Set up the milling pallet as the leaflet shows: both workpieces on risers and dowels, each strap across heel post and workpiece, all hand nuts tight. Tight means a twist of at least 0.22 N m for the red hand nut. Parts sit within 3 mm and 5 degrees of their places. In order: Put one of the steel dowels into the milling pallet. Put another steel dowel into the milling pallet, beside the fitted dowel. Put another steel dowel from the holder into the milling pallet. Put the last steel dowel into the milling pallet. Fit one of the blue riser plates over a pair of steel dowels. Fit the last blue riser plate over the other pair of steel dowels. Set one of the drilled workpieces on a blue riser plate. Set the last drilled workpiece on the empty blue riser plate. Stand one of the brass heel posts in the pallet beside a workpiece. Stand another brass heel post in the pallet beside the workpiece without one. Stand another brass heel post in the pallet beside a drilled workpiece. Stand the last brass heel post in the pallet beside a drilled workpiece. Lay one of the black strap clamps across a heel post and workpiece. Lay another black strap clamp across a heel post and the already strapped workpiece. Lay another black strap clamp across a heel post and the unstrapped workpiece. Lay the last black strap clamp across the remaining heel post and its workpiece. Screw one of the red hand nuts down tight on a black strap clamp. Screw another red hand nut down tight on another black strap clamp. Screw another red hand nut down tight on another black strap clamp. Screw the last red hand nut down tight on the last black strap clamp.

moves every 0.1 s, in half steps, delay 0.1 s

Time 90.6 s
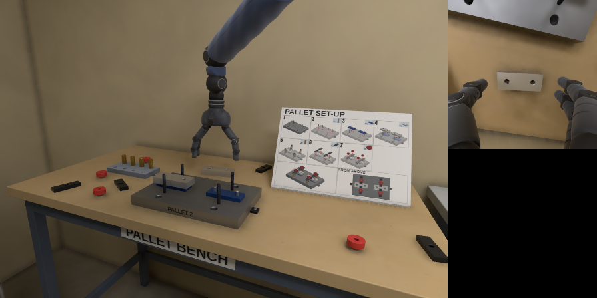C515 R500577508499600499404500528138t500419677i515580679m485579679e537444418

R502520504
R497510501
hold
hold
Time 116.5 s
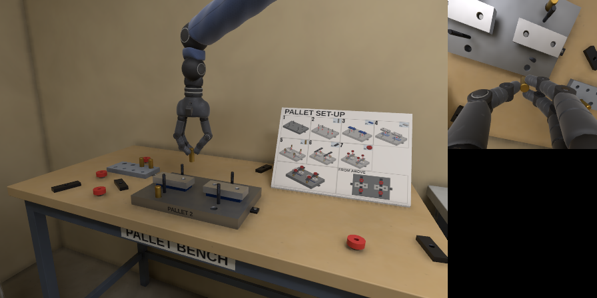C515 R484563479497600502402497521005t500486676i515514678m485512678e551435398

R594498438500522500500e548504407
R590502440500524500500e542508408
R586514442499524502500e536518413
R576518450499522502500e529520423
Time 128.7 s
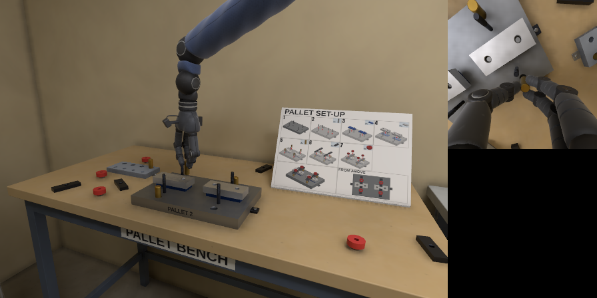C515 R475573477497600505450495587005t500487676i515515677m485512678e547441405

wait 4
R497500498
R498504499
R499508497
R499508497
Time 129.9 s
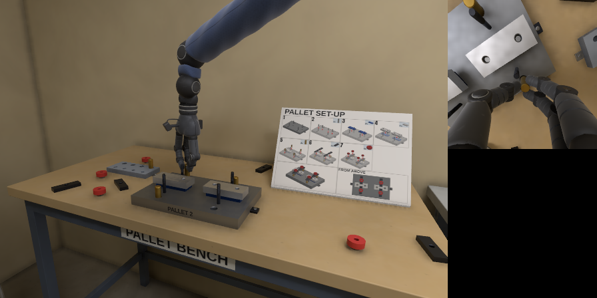C515 R475577477497600505450495587005t500487676i515515677m485512678e547443406

R498508499
R498508499
R497508498
R497508498
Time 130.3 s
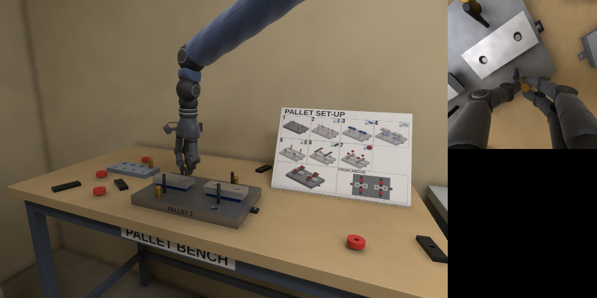C515 R475579477498600505451495587004t500487676i515515677m485512678e546445406

R497508498
R497506498
R498496499
hold
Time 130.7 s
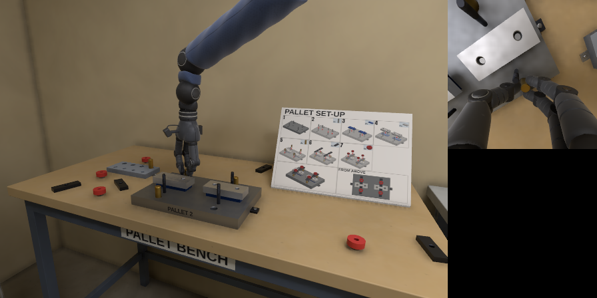C515 R475581477498600505451495587004t500487675i515515677m485512678e546445406

hold
hold
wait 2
Rt500505499
R497498498t500502499i500497499m500498499
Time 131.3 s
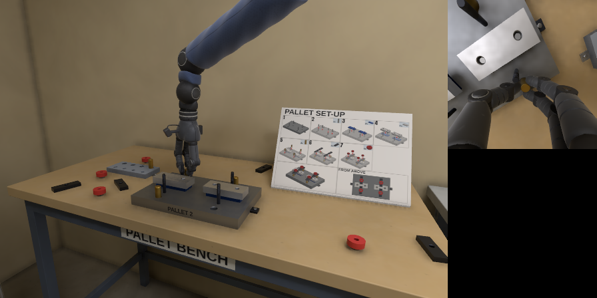C515 R475581477497600505450495587004t500487676i515516677m485512678e546445406

Rt500500499i500501500m500501500
Rt500498500i500502500m500502500
R498494499t500497500i500503500m500503500
R499484497t500496500i500504500m500504500
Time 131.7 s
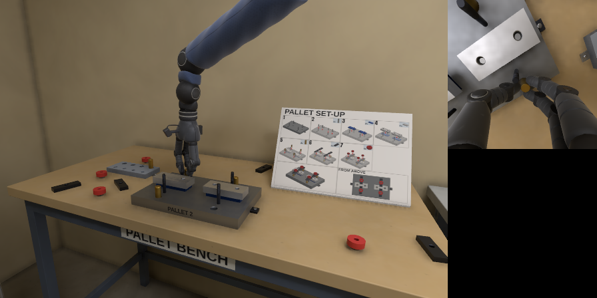C515 R475580477498600505450495587008t500485676i515518677m485514678e546445406

R498472496500498500500t500491500i500509500m500511500
R498450496500494500500t500491500i500508500
R496432499498490499500t500493501i500505501
R485420512498484499500i500500501
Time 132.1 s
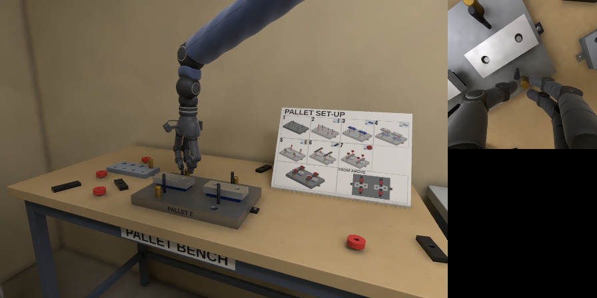C515 R475573477497600505448494585025t500476676i515525678m485523678e547441404

R467420528498480499500e477460531
R445444547497474498500i500499500e454464563
R425474563497470498500e435482584
R417496570497468498500e427496588
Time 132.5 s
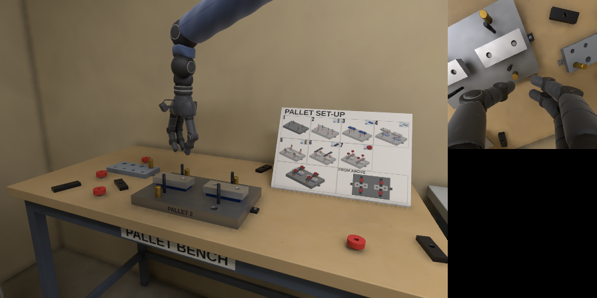C515 R465560486497600503432496574028t500474677i515525678m485525678e539434416

R416500572499468497500e425502584
R417504570499468497500e418500584
R418510566499468497500
R422518563499470497500
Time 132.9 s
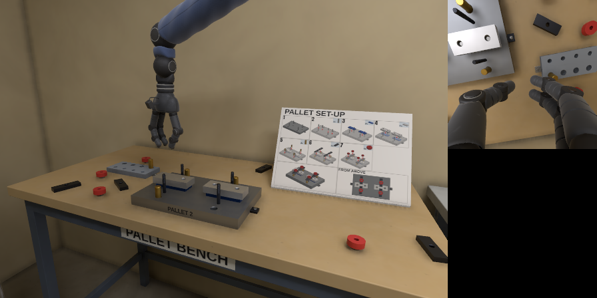C515 R448562502499600500417499556028t500474677i515525678m485525678e521434434

R431528557501470498500
R447534544501474498500
R465538527501478498500
R481530514502484501500
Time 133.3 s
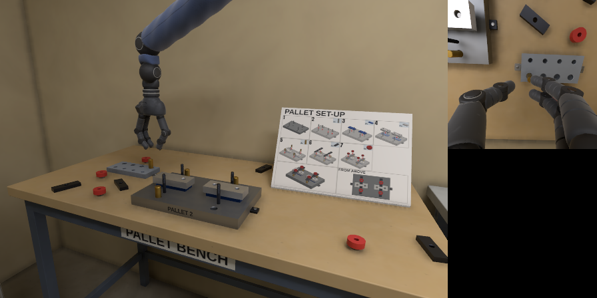C515 R437569512500600499408501538028t500474677i515525678m485525678e507438444

R491520503502490501500
R497508498
hold
hold
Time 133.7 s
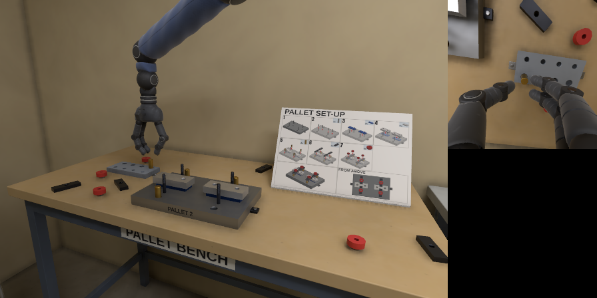C515 R436572512500600500406500534028t500474677i515525678m485525678e506440445

R499514502e493506507
R499530502
R497540501
R498538499t500504500i500495500m500496500
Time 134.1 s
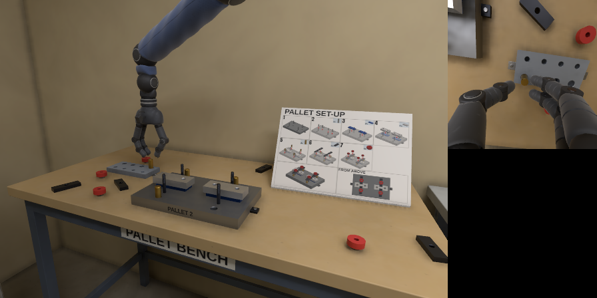C515 R436577513500600499406500534028t500474677i515525678m485525678e505442446

R498528499t500505500
R497514498t500505500i500495500m500495500
R497502498t500505500i500494500m500495500
Rt500505500i500495500m500495500
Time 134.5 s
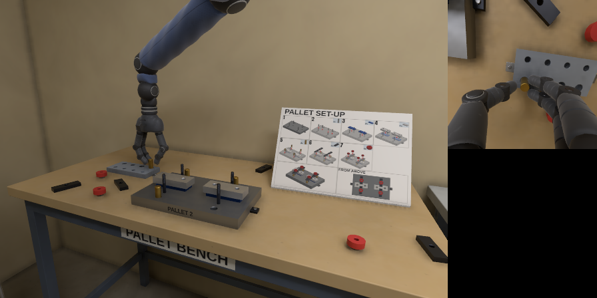C515 R436582513500600500406500534017t500480677i515519678m485520678e504445446

Rt500505500i500494500m500495500
Rt500505500i500494500m500495500
Rt500505500i500494500m500495500
Rt500499500i500499499m500495500
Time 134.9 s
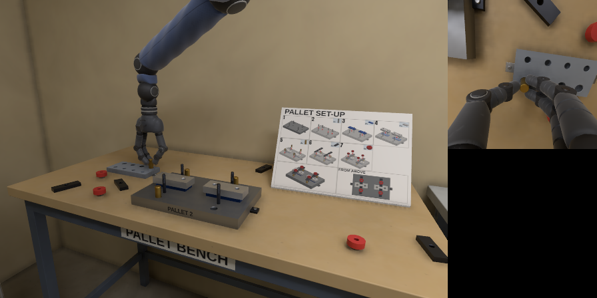C515 R436582513500600500406500534007t500484677i515514679m485515678e504445446

Rt500502499i500497498m500499499
Rt500505498i500495498m500498499
Rt500508497
Rm500498499
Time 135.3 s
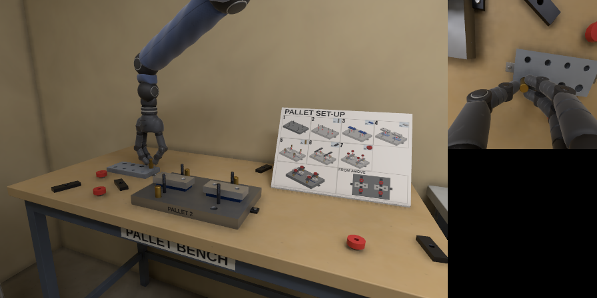C515 R436582513500600500406500534006t500485677i515514679m485514678e504445446

Rt500506498i500494498m500497499
Rt500505498
hold
R499496497
hold
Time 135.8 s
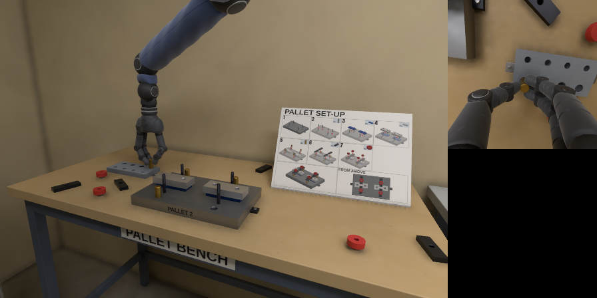C515 R436582513500600500406500534005t500486676i515514679m485514678e504445446

hold
hold
R497484498
R498468496
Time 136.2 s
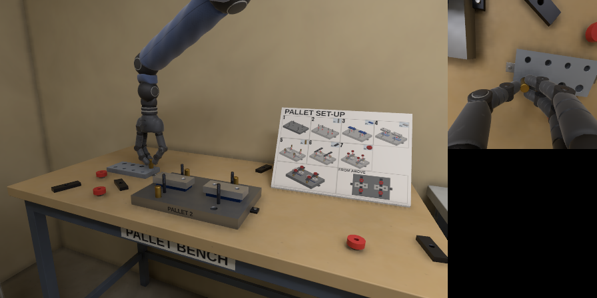C515 R436582513500600500406500534005t500486676i515514679m485514678e505445446

R503448492t500506498m500496499
R509434482
R524426463i500493497m500496498e539454473
R538428443t500507497i500492497m500495498e559454458
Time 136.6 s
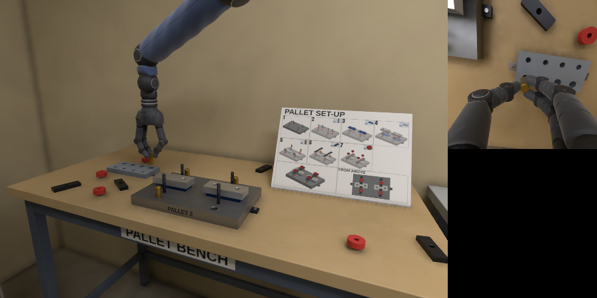C515 R437571511500600500406500534005t500486677i515514679m485513678e511437442

R549442427e570466446
R555458417499498502500e573478438
R556470415
R558476413
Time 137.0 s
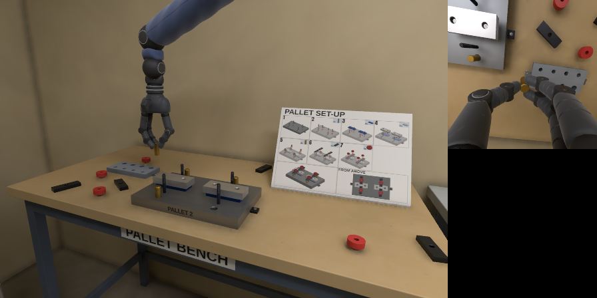C515 R450560493499600501406498534005t500486676i515513678m485513678e526431429

R557486411
R559490412e571498422
R559492412499500502500e566500419
R559492412e569500411
